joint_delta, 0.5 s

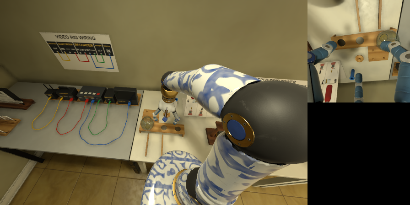R joints -51 3 -29 124 1 53 -31, 369 123 1061, 1 -1 -100, 61 80 0, 99, tips 0 -57 146, 49 28 147, -50 29 147. Torso joints 582. Base. Camera 16 158 1601, 63 6 -77, 10 -100 0

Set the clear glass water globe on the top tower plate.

R440662532389600466553501t500500500i500500500 B500500500
